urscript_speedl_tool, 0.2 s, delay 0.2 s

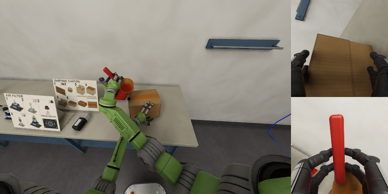R -218 371 577, -11 0 99, 86 -49 9, 15, tips 19 -16 146, 18 15 145, -18 16 145, -18 -15 146. L 43 642 492, 65 20 73, 3 96 -28, 126, tips 18 73 146, 18 -73 147, -18 -77 145, -18 73 147. Base. Head -3 44. Camera 773, 0 70 72, 100 0 0

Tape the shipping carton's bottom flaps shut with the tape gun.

speedl(in_tool([0.029, -0.089, 0.003, -0.02, -0.01, -0.36]), a=5) # right
rq_move(255) # right
set_thumb([0.000, 0.000, 0.000]) # right
set_index([0.000, 0.000, 0.000]) # right
set_middle([0.000, 0.000, 0.000]) # right
set_ring([0.000, 0.000, 0.000]) # right
speedl(in_tool([0.000, 0.000, 0.000, 0.00, 0.00, 0.00]), a=5) # left
rq_move(0) # left
set_thumb([0.000, 0.000, 0.000]) # left
set_index([0.000, 0.000, 0.000]) # left
set_middle([0.000, 0.000, 0.000]) # left
set_ring([0.000, 0.000, 0.000]) # left
set_base([0.000, 0.000, 0.00])
set_head([0.00, 0.00])
